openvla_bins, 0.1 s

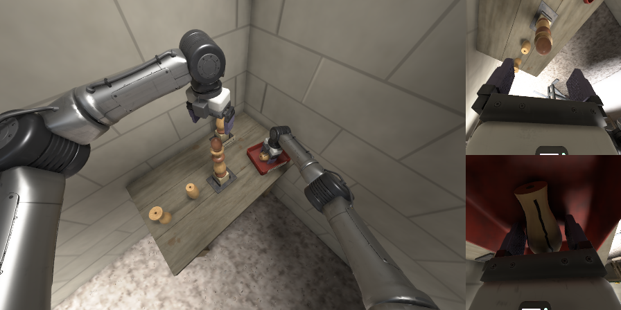R 189 4 848, -16 58 80, 36 79 -50, 69. L -59 -97 448, 0 53 85, 90 36 -23, 94. Base. Head -4 58. Camera 1467, 0 -53 -85

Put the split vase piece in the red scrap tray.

128 128 128 128 128 128 202 128 128 128 128 128 128 255 128 128 128 128 128
